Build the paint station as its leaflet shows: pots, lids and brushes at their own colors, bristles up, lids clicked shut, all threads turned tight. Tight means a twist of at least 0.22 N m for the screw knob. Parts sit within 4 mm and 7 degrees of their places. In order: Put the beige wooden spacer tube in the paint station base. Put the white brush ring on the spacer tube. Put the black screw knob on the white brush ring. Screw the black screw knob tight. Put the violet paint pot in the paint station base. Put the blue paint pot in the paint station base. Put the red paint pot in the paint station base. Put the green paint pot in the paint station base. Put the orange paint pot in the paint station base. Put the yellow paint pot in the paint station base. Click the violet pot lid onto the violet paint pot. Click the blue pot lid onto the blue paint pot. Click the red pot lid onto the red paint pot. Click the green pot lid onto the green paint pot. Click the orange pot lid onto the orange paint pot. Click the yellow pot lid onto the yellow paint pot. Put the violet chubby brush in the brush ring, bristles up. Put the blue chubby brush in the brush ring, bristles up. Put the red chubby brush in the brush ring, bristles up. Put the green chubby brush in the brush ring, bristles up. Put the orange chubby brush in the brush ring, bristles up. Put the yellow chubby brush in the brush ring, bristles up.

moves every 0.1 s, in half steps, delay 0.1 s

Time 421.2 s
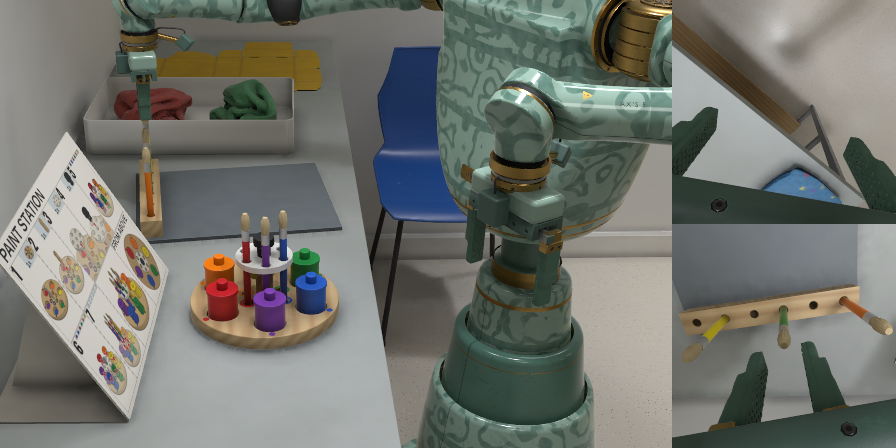C526 R411662680500600500526500403031e477612710 L553647502500600499554500416110e625591501

R499554498
R499554498
R502554499
R501548502
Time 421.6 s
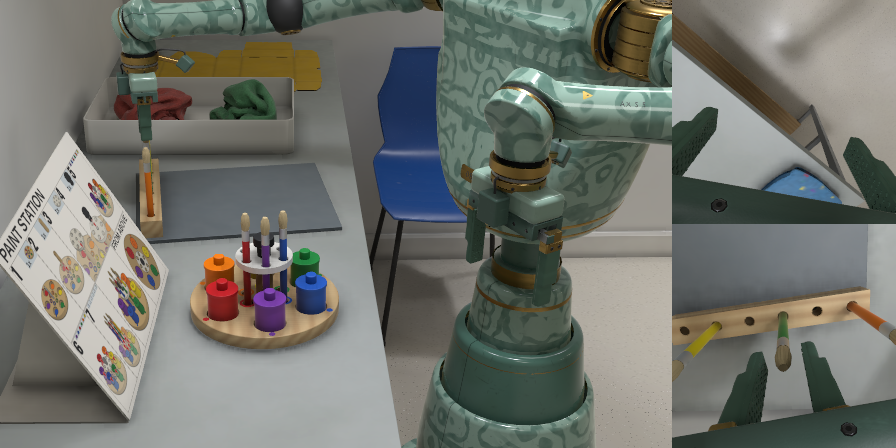C526 R411673680500600500526500403031e477616708 L553647502500600499554500416110e625591501

R500528500
R500510500
hold
R501498502498500501469
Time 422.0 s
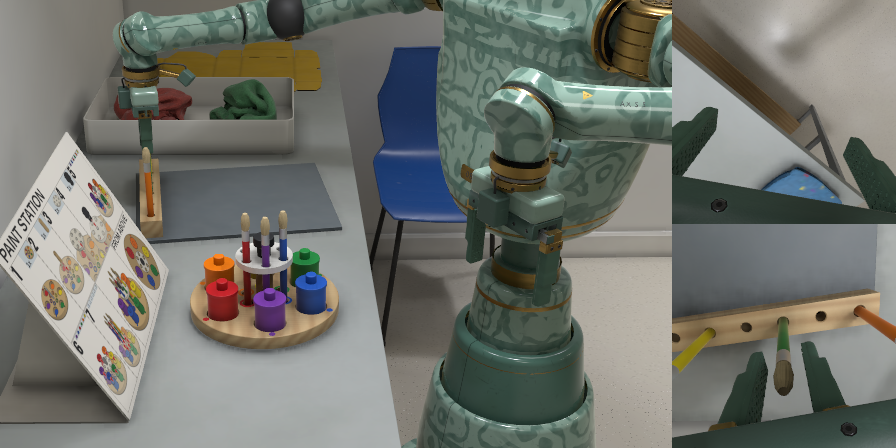C526 R411679680500600500526500403031e478619707 L553647502500600499554500416110e625591501

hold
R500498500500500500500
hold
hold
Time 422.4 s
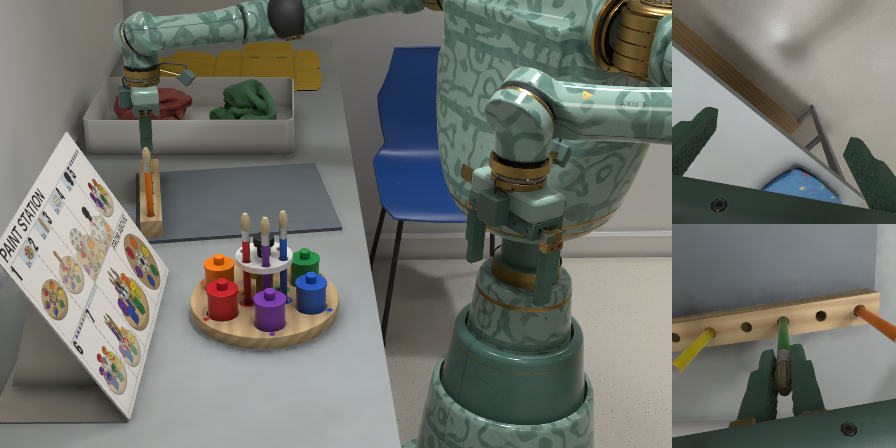C526 R411679680499600500526500403012e478619707 L553647502500600499554500416110e625591501

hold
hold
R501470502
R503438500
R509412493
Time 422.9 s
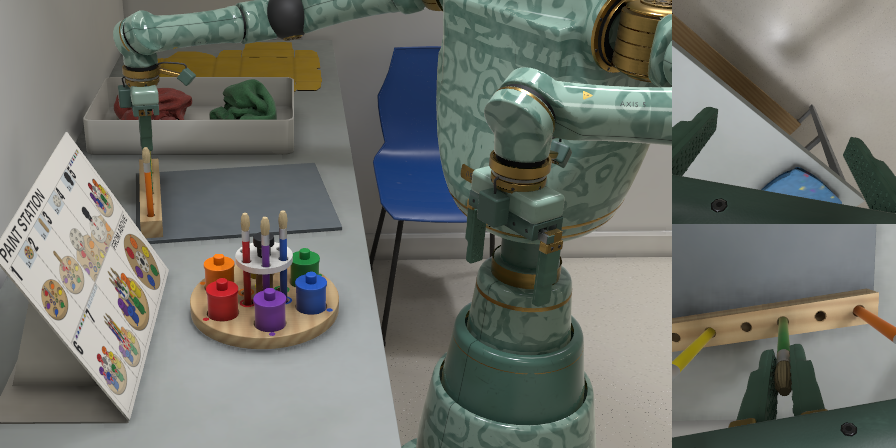C526 R411677680499600500526500403012e478618708 L553647502500600499554500416110e625591501

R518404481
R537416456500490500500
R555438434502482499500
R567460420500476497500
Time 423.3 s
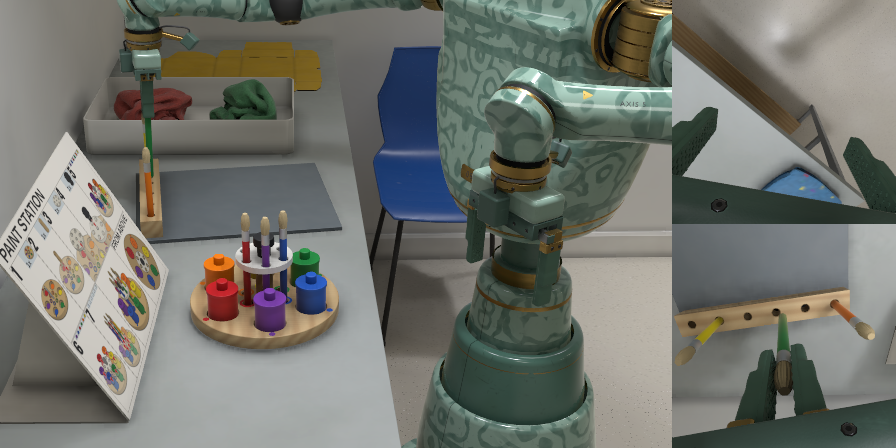C526 R414659676498600500528500404013e478612711 L553647502500600499554500416110e625591501

R570472417500476497500
R572480413499476498500
R573484412499476498500
R575484411499476498500e488506469
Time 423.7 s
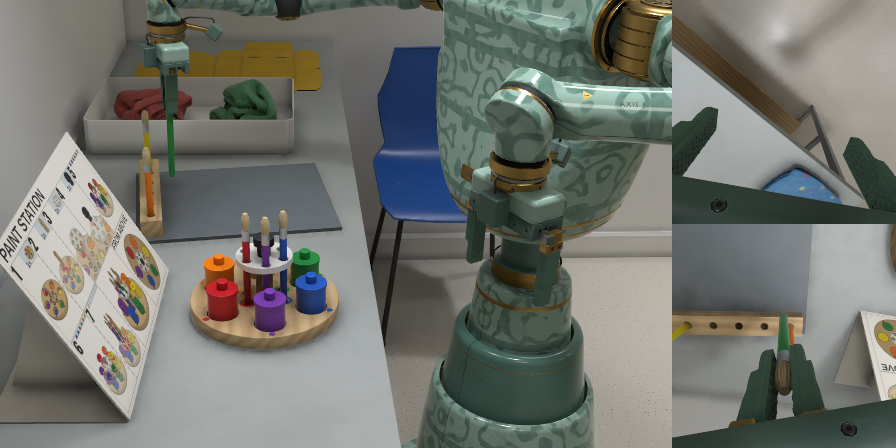C526 R428652659499600500544501410012e477610711 L553647502500600499554500416110e625591501

R575484411500476497500e486506460
R573484412502476499500
R572482410500478500500
R573484412499478498500
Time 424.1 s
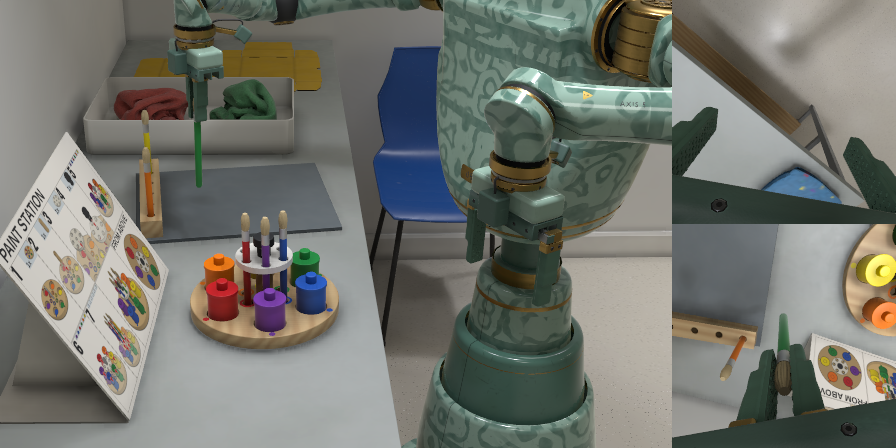C526 R443649640499600500558501419012e474611703 L553647502500600499554500416110e625591501

R572484413499478498500
R572484413500478500500e487498429
R573484412500476500500
R573484412499476498500
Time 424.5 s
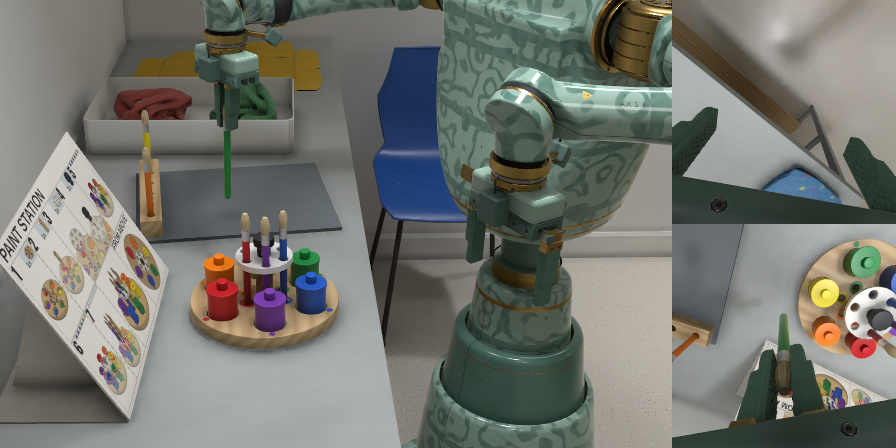C526 R458645622499600500570501429012e471609690 L553647502500600499554500416110e625591501

R572486413499476498500
R571496416500476500500e504504415
R566510422500478500500
R547532443499486498500
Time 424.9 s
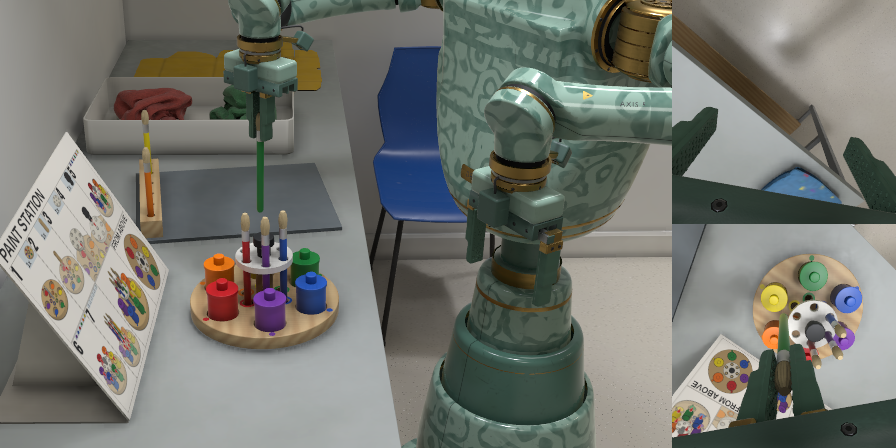C526 R473643604499600500582501442012e470607673 L553647502500600499554500416110e625591501

R525544470497494500500
R510534490
hold
hold
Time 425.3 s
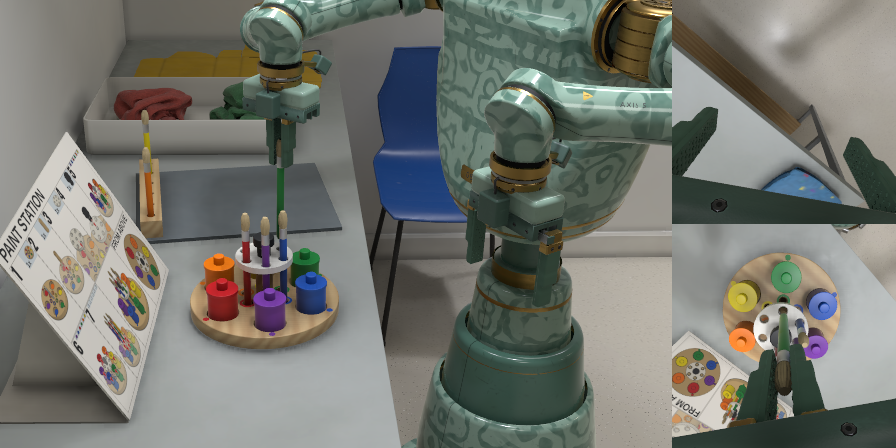C526 R480650595500600500585500448012e473613665 L553647502500600499554500416110e625591501

R501500502
R501502502
R500514503502500499500
R498526504503500498500
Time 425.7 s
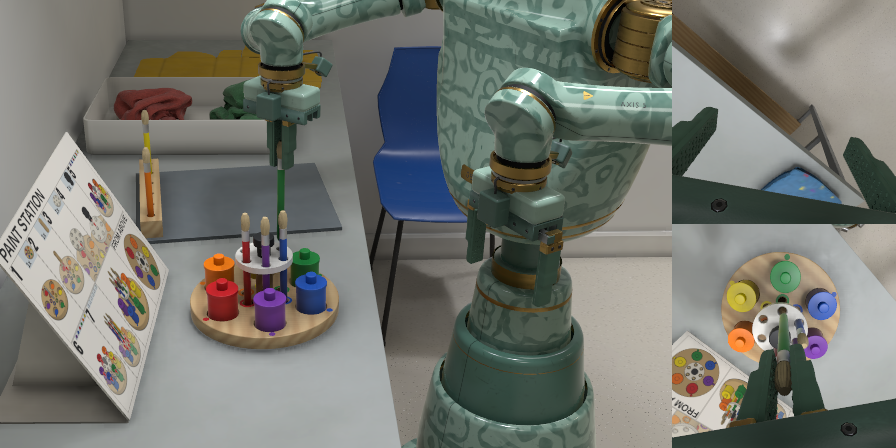C526 R480651595500600499585500448012e473614665 L553647502500600499554500416110e625591501

R500532503
R500530503e511530501
R500540503500500500500
R498552501
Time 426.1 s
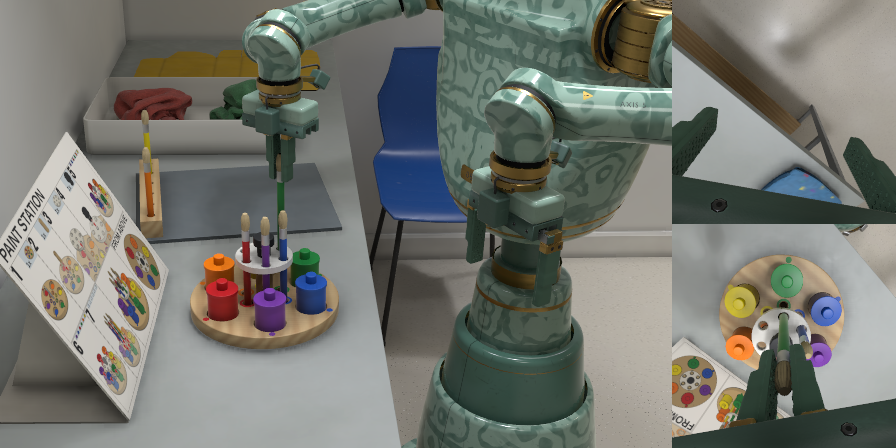C526 R480657596501600501585500448012e474618665 L553647502500600499554500416110e625591501

R500564500
R500564500
R501554502
R501540502e518534504
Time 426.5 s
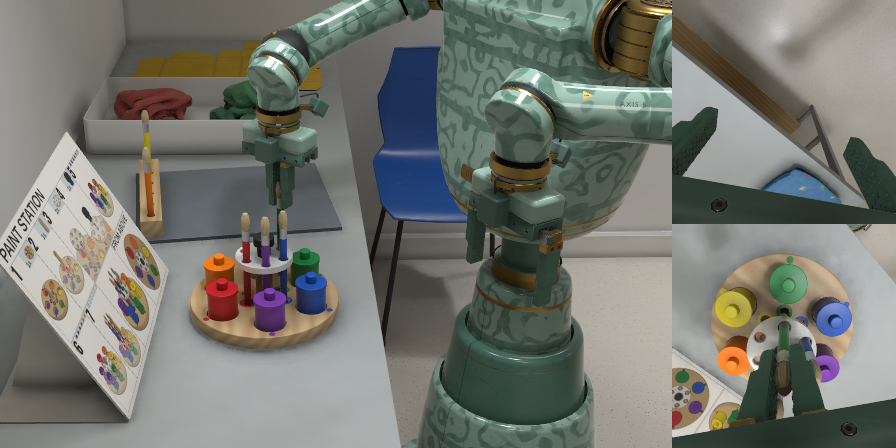C526 R479669596501600501585500448012e478627666 L553647502500600499554500416110e625591501

R501530502e514528502
R501524502500500500500
R500512500
R500504500
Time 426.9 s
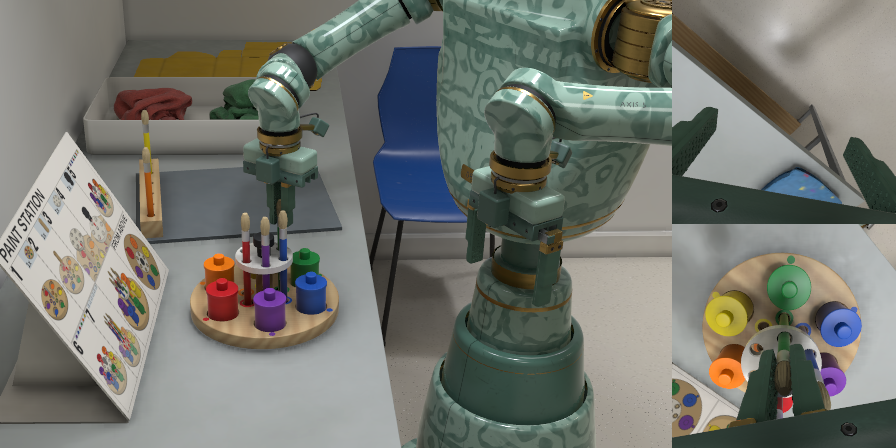C526 R480677596501600501585500448012e481633667 L553647502500600499554500416110e625591501

hold
hold
R500500500500500500513
hold
hold
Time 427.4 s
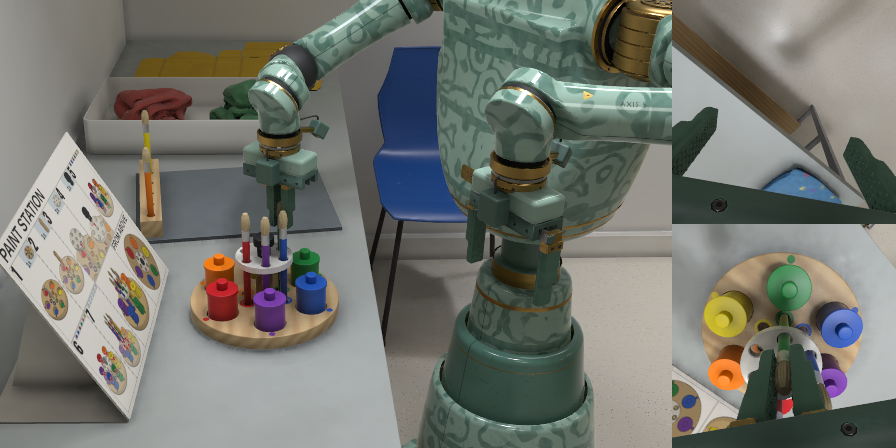C526 R480677596501600501585500448017e481633667 L553647502500600499554500416110e625591501

R501500502
hold
hold
hold
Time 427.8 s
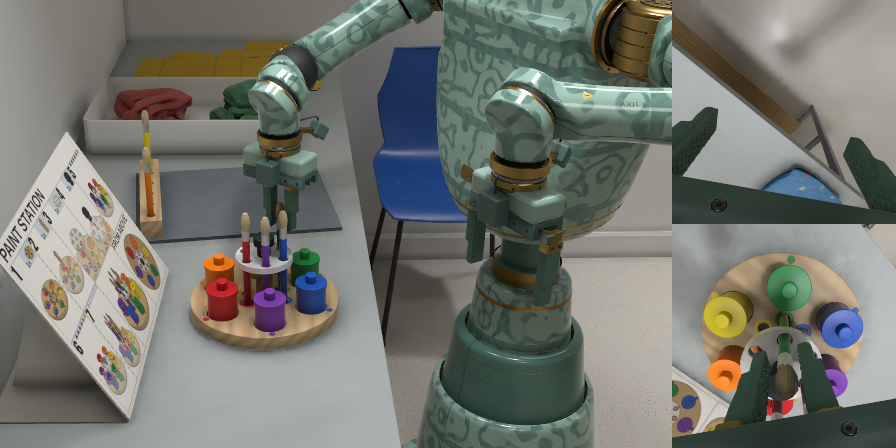C526 R480677596501600501585500448025e481634667 L553647502500600499554500416110e625591501

hold
hold
hold
R500472500
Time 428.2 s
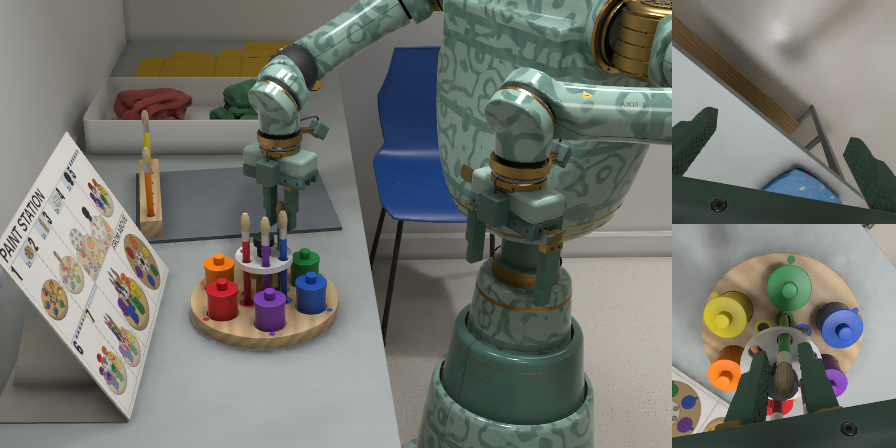C526 R480677596501600501585500448025e481634667 L553647502500600499554500416110e625591501

R500442500
R498414504
R496406511e470434504
R478416533e471440525
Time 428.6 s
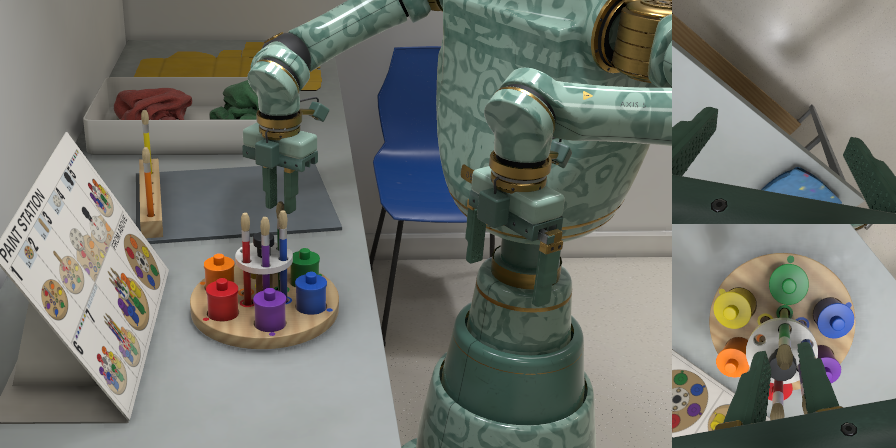C526 R479667596501600501585500448025e477626667 L553647502500600499554500416110e625591501

R459436558500502500503e475454553
R445464576500504500500e483474572
R439484584500504500500e493490579
R434496585e499498577
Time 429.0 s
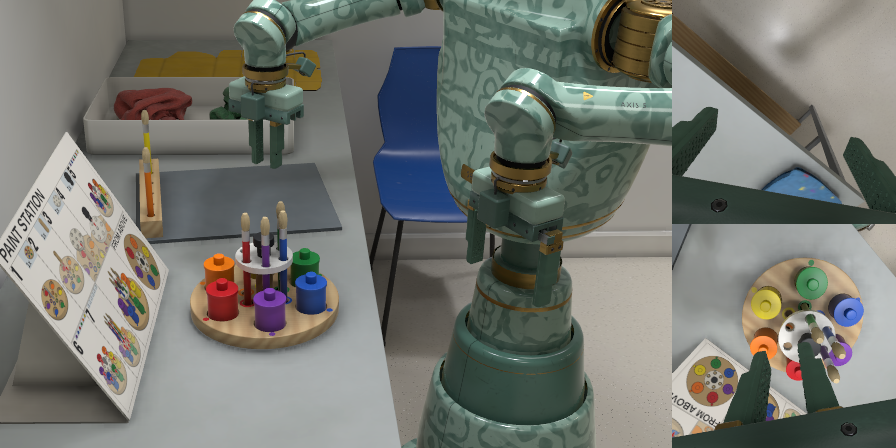C526 R472653606500600500585500447025e472617676 L553647502500600500554500416110e625591501

R432498584501504502504e504498573
R429498581e508500565
R427498578500504500500
R424500575500504500500
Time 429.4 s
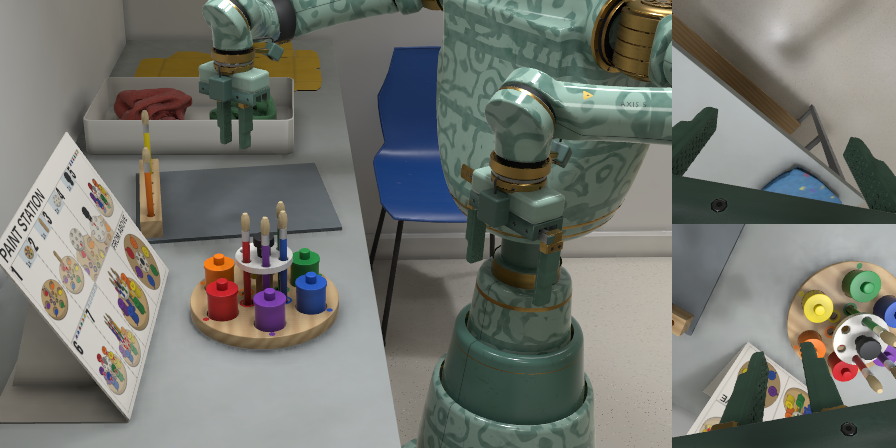C526 R458653624500600500583500445029e473616691 L553647502500600499554500416110e625591501

R422500572501504502500
R418498567501504502500
R417498566e504504515
R414498562498504501500e502506503
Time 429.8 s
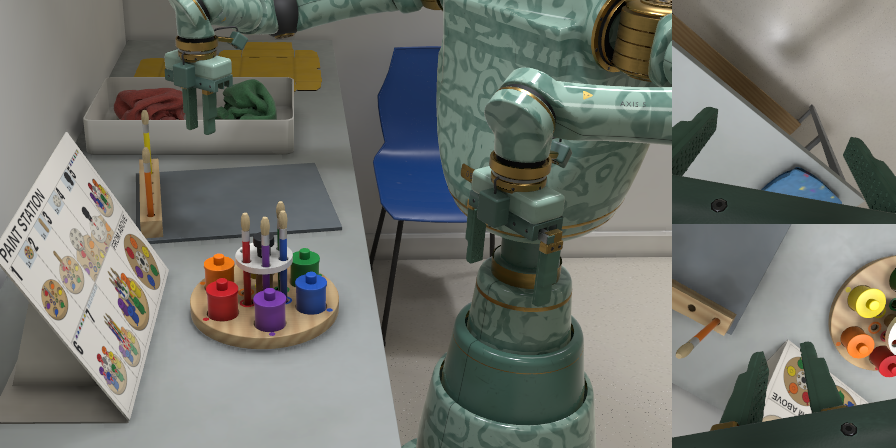C526 R441652639500600500582500442029e474616700 L553647502500600499554500416110e625591501

R413500561e499504493
R414510555500504503500
R422526549501504502500
R448544534
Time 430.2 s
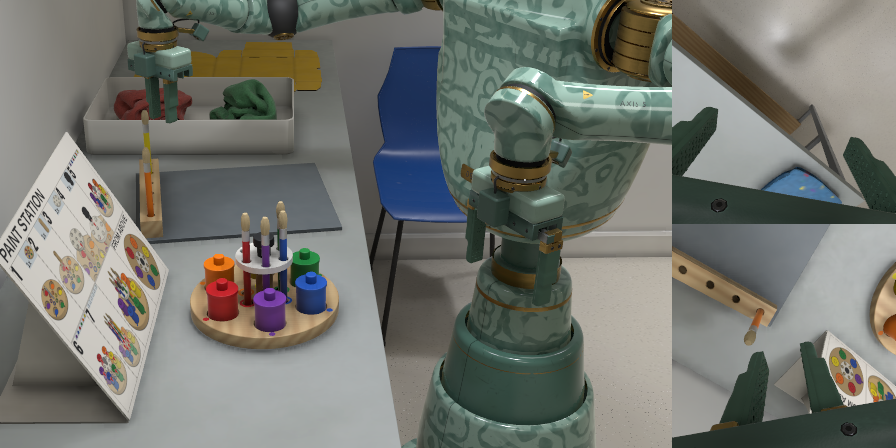C526 R423653651500600499580499440029e474616699 L553647502500600499554500416110e625591501

R476552514
R492536503
hold
R502500499
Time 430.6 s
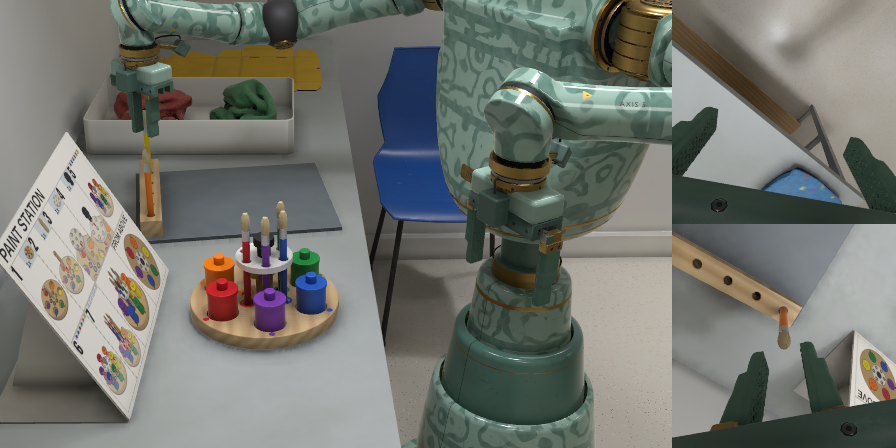C526 R415662656500600500580499440029e475620695 L553647502500600499554500416110e625591501

hold
hold
hold
R500520500
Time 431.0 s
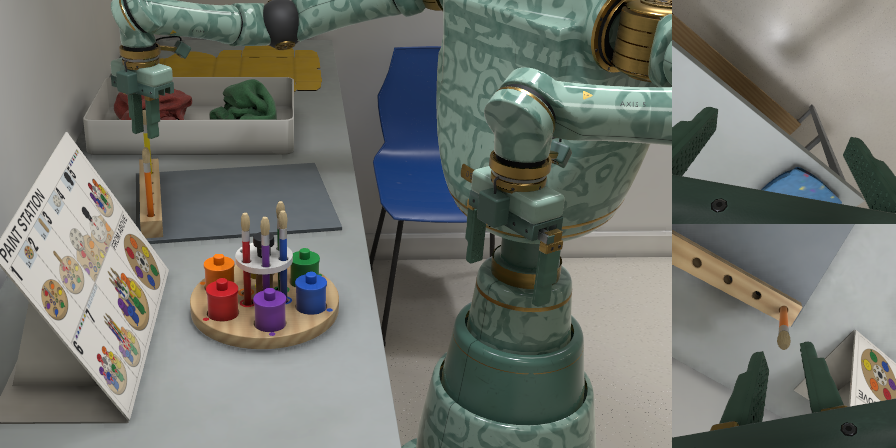C526 R416662656500600500580500440029e475620695 L553647502500600499554500416110e625591501

R499542498
R498554497
R499554498
R502552499
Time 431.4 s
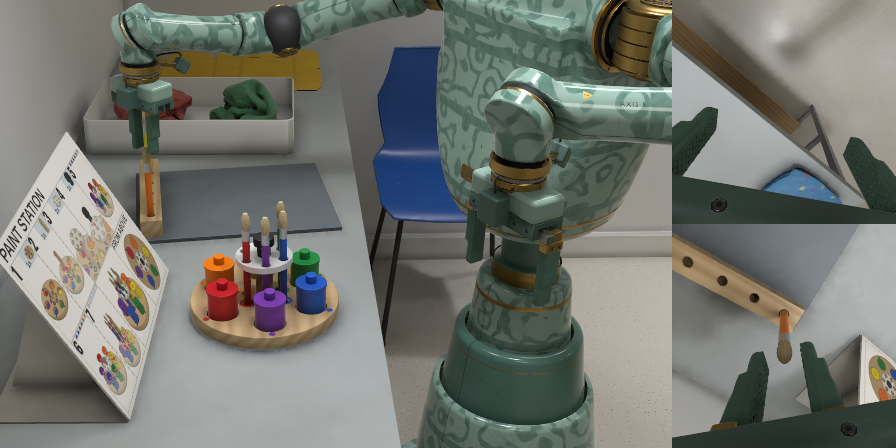C526 R415671656500600500580500440029e476623694 L553647502500600499554500416110e625591501

R501548502
R500528500
R502510499
hold
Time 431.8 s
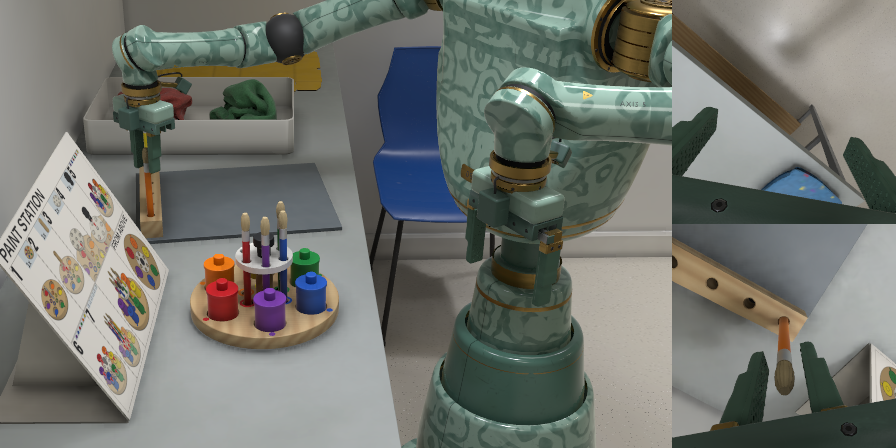C526 R415679656500600500580500440029e477626693 L553647502500600499554500416110e625591501

R501498502500500500471
hold
hold
R500500500
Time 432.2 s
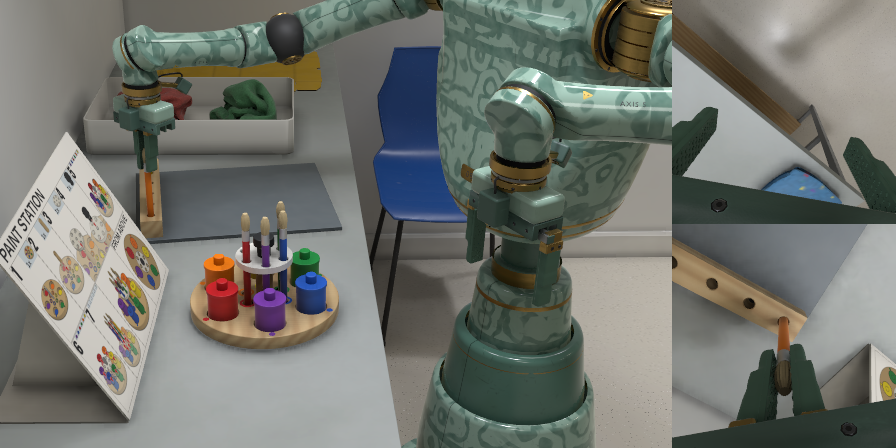C526 R415679656500600500580500440012e477626693 L553647502500600499554500416110e625591501

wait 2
R500470500
R503438500
R509410498
R519400492
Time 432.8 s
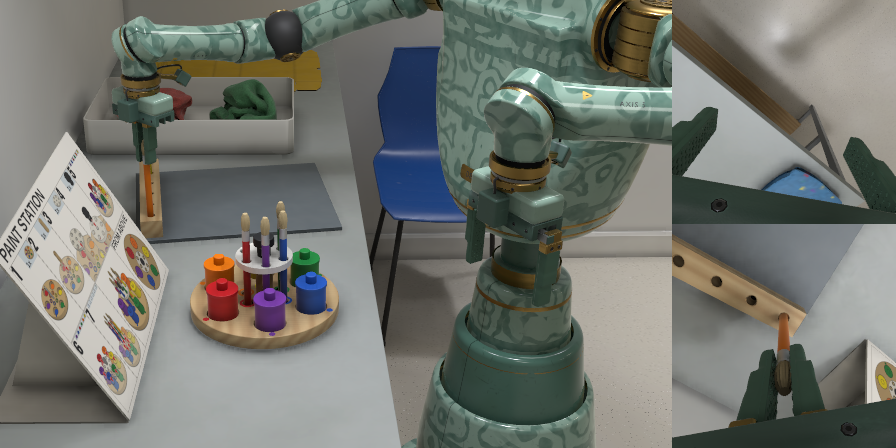C526 R415673656500600500580500440012e476624694 L553647502500600499554500416110e625591501

R544412475
R570434460500498500500
R588456451
R595472446500498497500
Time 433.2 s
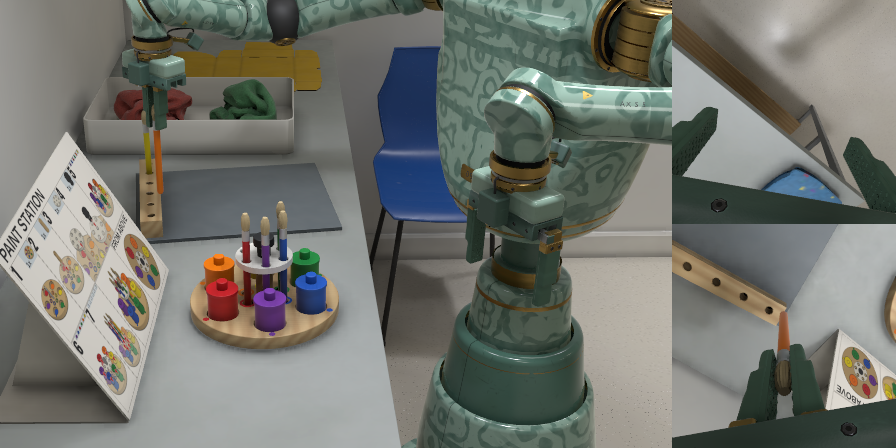C526 R424655651498600500580501440012e475618699 L553647502500600499554500416110e625591501

R593478437499496496500e496490498
R587478429e491490482
R581478421e487488464
R576478415499498498500e483484450
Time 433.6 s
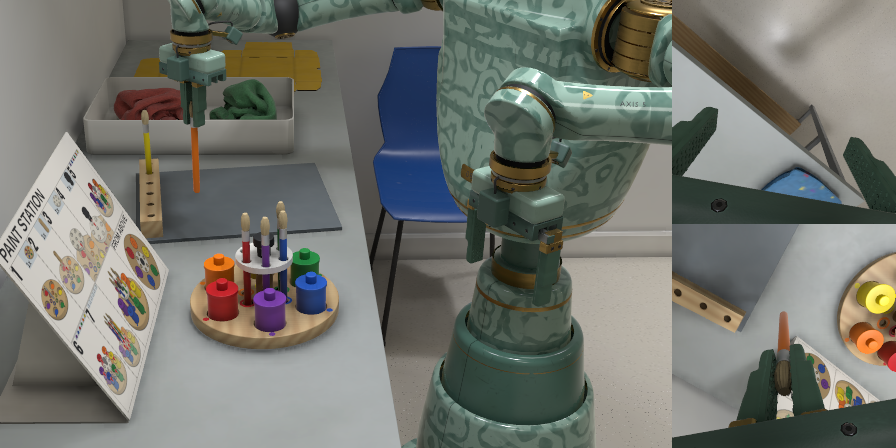C526 R442650638499600500581501442012e474616700 L553647502500600499554500416110e625591501

R568478408500496500500e484482434
R560478405e485482423
R550476399499498498500e489482412
R544480397499498498500e494484405
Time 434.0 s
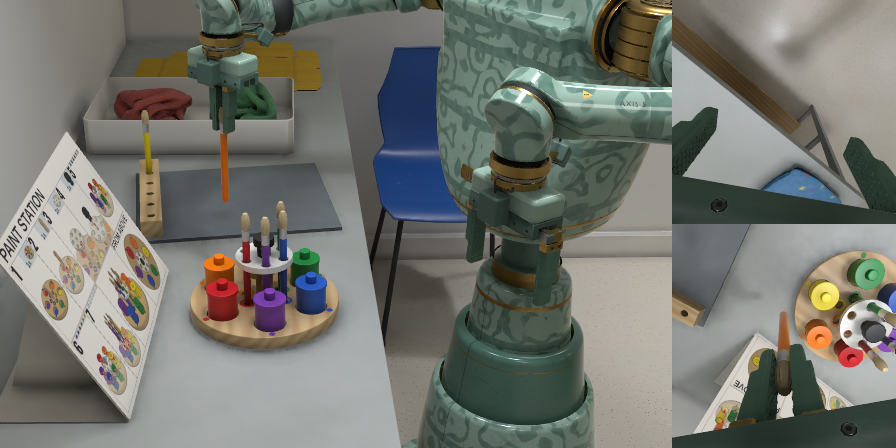C526 R456646619499600500582501443012e471612687 L553647502500600499554500416110e625591501

R537490395499496498500e503490401
R530504400e513502406
R521530430e518524435
R511548466e516540469
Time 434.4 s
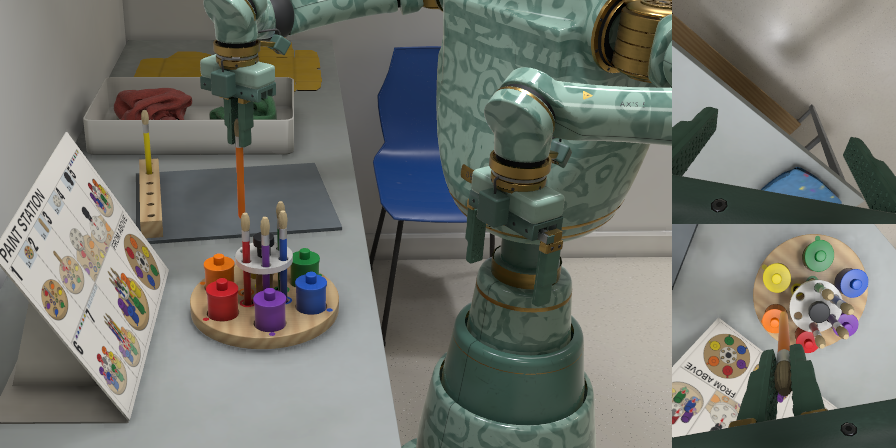C526 R464644598500600501583500444012e471610666 L553647502500600499554500416110e625591501

R503538490e512534493
hold
hold
R501500502
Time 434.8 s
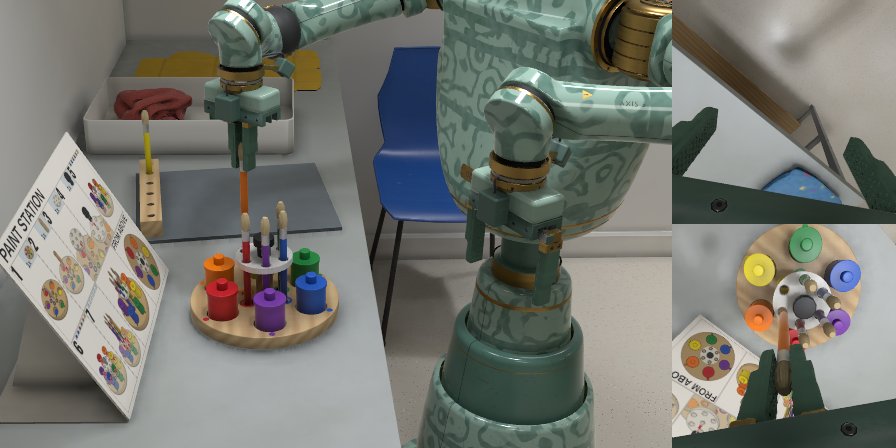C526 R465651593500600500583500444012e474615662 L552647502500600499554500416110e625591501

R500502503
R498514504
R497526502
R498530501
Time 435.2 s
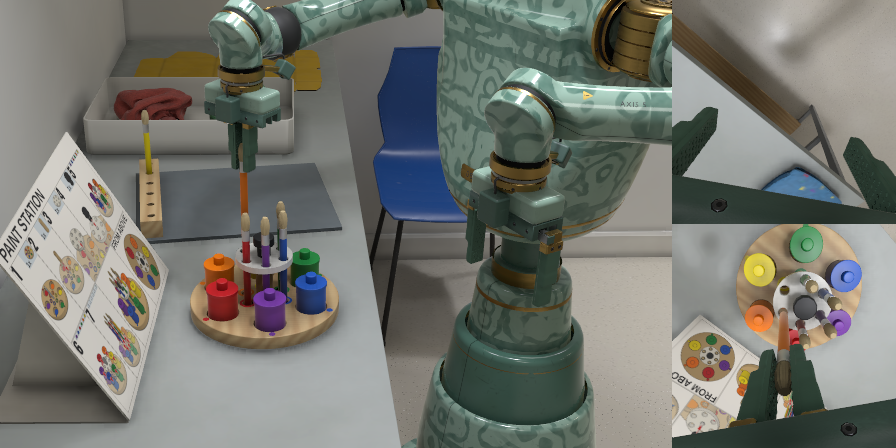C526 R465652593500600500583500445012e474616663 L553647502500600499554500416110e625591501

R500530500
R500540500
R501554502
R501564502e522550503
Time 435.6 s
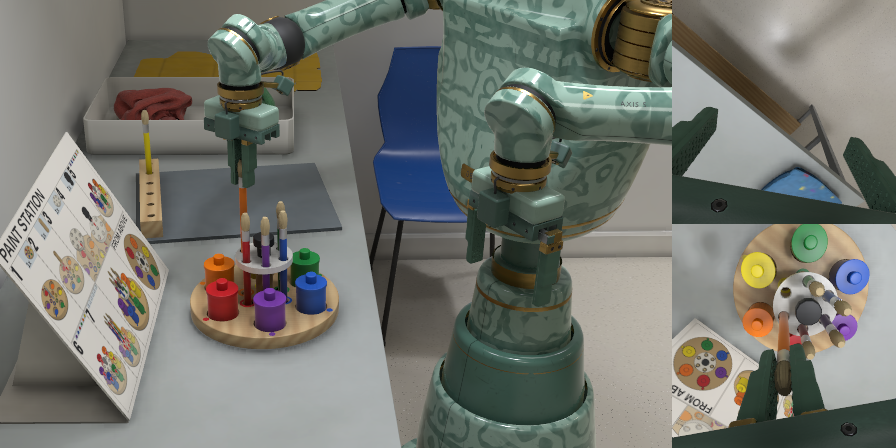C526 R465659594500600500583500445012e476621663 L553647502500600499554500416110e625591501

R500564500e524550501
R500554500e520540502
R500540503
R501530502
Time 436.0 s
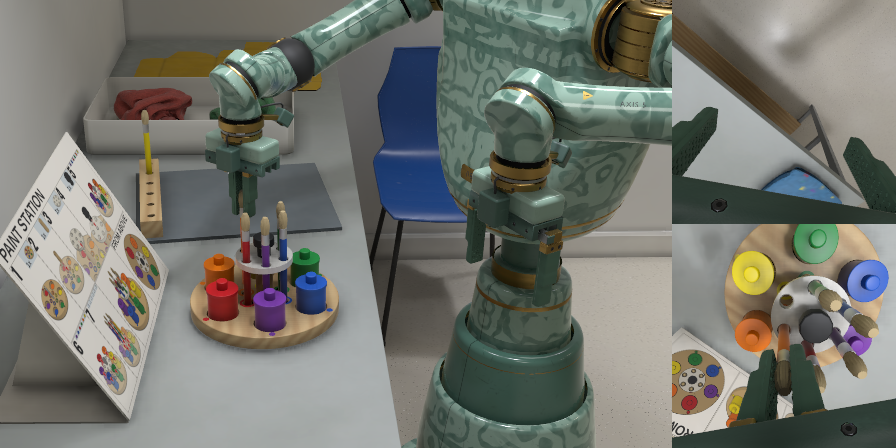C526 R465672594500600500583500445012e480630663 L553647502500600499554500416110e625591501

R500522500
R500512500
R501504502
hold
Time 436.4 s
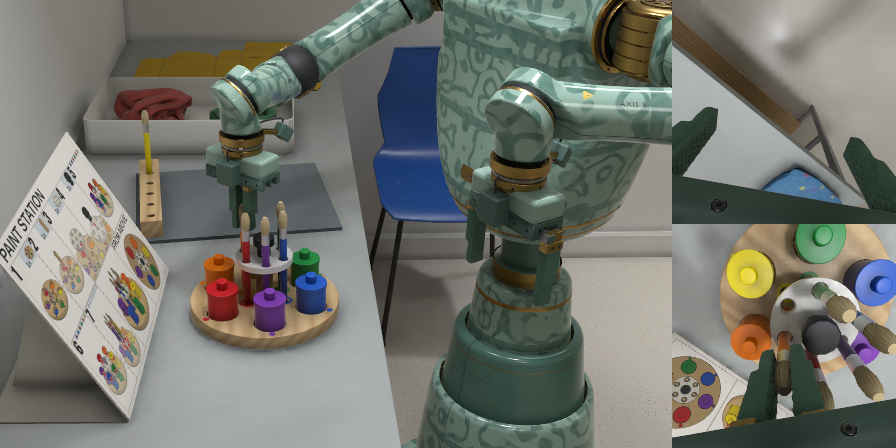C526 R465677594500600500583500445012e482633663 L553647502500600499554500416110e625591501

hold
R500502500500500500513
hold
hold
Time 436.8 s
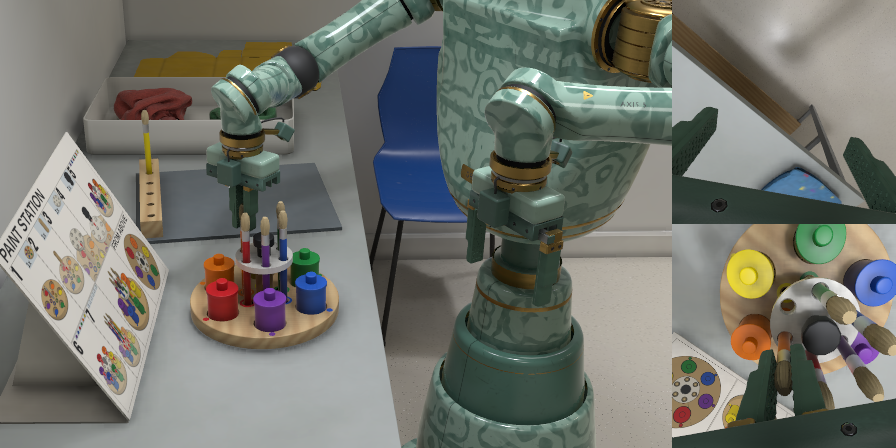C526 R465677594499600499583500445025e482633663 L553647502500600499554500416110e625591501

hold
hold
hold
hold
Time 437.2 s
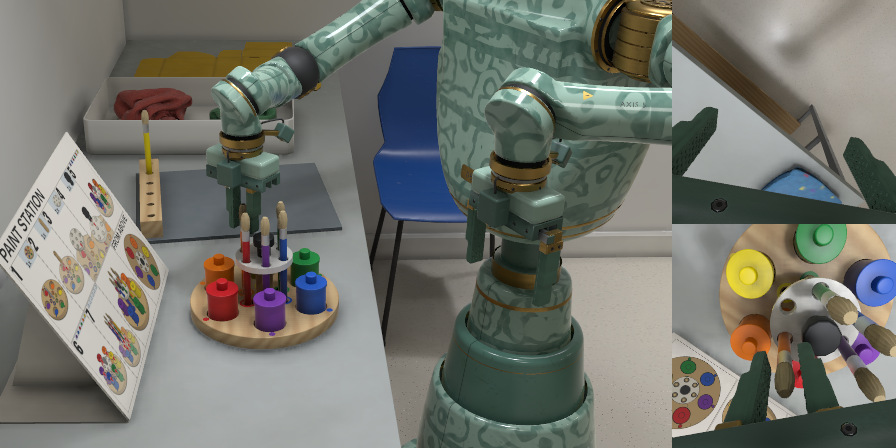C526 R465677594499600499583500445025e482633663 L553647502500600499554500416110e625591501

R501470502
R501438502
R500410503
R498400507
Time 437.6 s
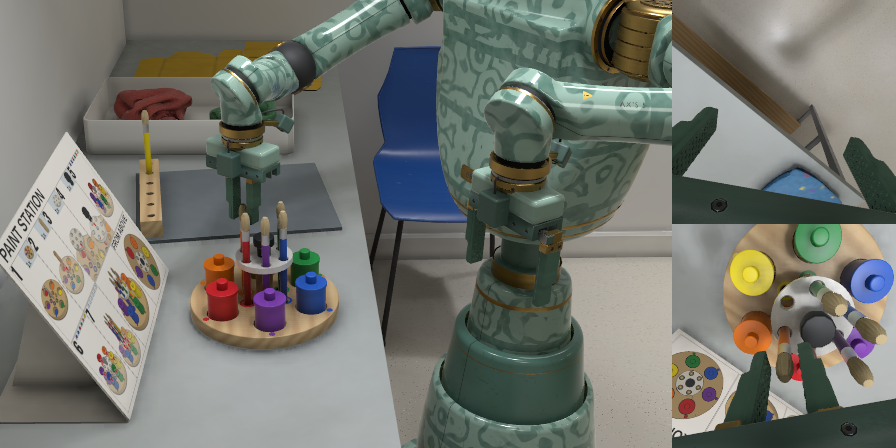C526 R465671594499600499583500445025e480630663 L553647502500600499554500416110e625591501

R485408532500504500500
R470428562502508499500e473452549
R457456585502514499500
R450478595502520499503
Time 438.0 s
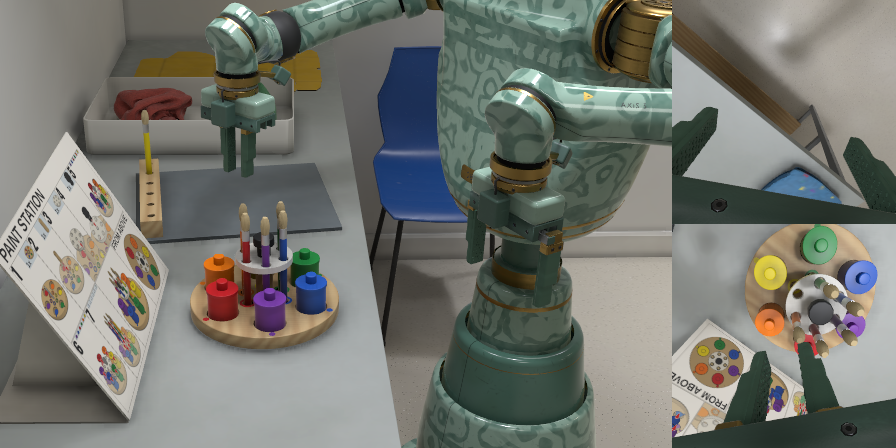C526 R462653600499600499582500442025e473618669 L553647502500600500554500416110e625591501

R448492599500520500500
R448498599500518500500e503500582
R448502599502518499500
R448502599502518499500
